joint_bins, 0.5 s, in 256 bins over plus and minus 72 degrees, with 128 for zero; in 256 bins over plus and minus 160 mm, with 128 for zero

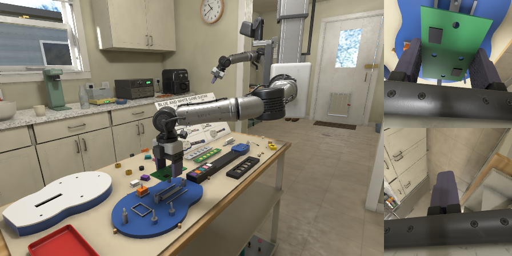R joints -16 121 25 121 96 -57 -42, 480 -365 332, 52 0 -85, -85 0 -52, 0. L joints 86 81 -93 67 92 -83 51, 438 707 114, 1 0 -100, -91 42 0, 67. Torso joints 333. Base. Camera 180 1303 436, 27 -92 -27, -96 -27 -3

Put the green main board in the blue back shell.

128 128 128 128 128 128 128 0 128 128 128 128 128 128 128 157 128 128 128 129
